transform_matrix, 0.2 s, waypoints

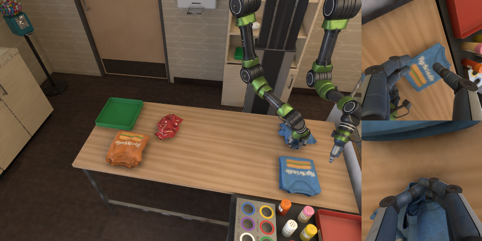R 419 169 22, 0 -2 -100, -2 -100 2, 0, tips 0 -2 140, 12 2 142, -12 8 145. L 586 286 191, 26 0 -97, 84 -49 23, 41, tips 0 29 146, 12 -28 147, -12 -29 147. Base. Camera 1383 -214 1190, -65 -20 -73, -23 97 -6
right matrix: 1.000 -0.024 0.005 0.419 -0.024 -1.000 -0.016 0.169 0.005 0.016 -1.000 0.022; gripper: 0.000; thumb: 0.000 -0.002 0.140; index: 0.012 0.002 0.142; middle: -0.012 0.008 0.145
left matrix: 0.473 0.843 0.257 0.586 0.873 -0.489 -0.002 0.286 0.124 0.225 -0.966 0.191; gripper: 0.041; thumb: 0.000 0.029 0.146; index: 0.012 -0.028 0.147; middle: -0.012 -0.029 0.147
base: 0.000 0.000 0.000

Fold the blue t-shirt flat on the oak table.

right matrix: 1.000 -0.020 0.000 0.421 -0.020 -1.000 -0.012 0.166 0.000 0.012 -1.000 0.041; thumb: 0.000 0.017 0.128; index: 0.012 -0.011 0.135; middle: -0.012 -0.013 0.134
left thumb: 0.000 0.030 0.146
